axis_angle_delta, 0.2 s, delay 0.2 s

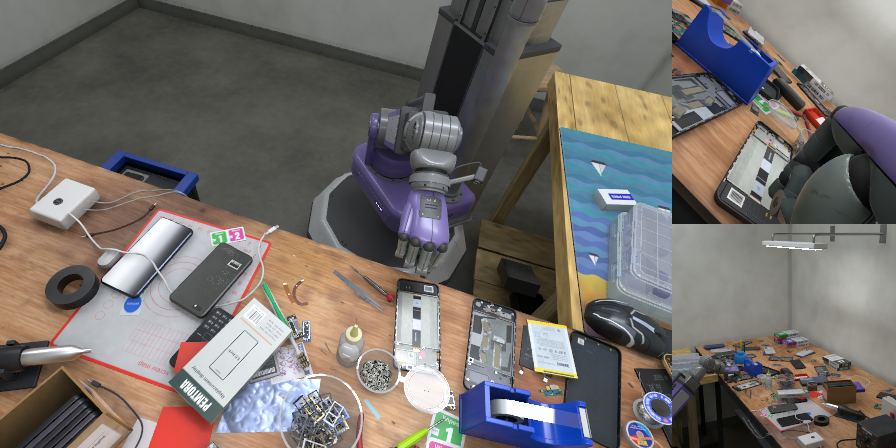R 342 501 45, 17 27 -95, 51 80 32, 0, tips 22 45 80, 18 49 119, 6 36 87, -8 31 78, -20 32 71. Camera 661 742 601, -32 -54 -78, -90 42 8

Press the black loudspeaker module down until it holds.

position: -0.8 -1.2 5.7; rotation: 0.85 -0.52 0.00 10.5; thumb: 0.0 0.1 0.1; index: 0.0 0.0 0.1; middle: 0.0 0.0 0.0; ring: 0.0 0.0 0.0; little: 0.0 0.0 0.0
